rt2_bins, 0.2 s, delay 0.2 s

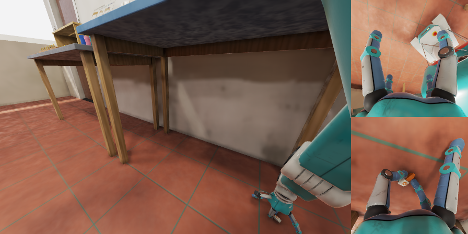R 232 -592 14, 1 -4 -100, 0 -100 4, 14, tips 0 -15 121, 90 0 114, 0 13 120, -92 0 112. L 391 91 763, 0 0 -100, 0 -100 0, 126, tips 0 73 123, 73 0 123, 0 -73 123, -73 0 123. Base. Head -29 23. Camera 165 -44 634, 81 -44 -39, -48 -88 0

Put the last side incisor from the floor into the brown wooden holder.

0 128 128 127 128 128 128 206 128 128 128 128 128 128 128 128 128 128 128 128 128 128 128 128 128 128 0 128 128 128 128 128 128 128 128 128 128 128 128 128 128 128 128 128
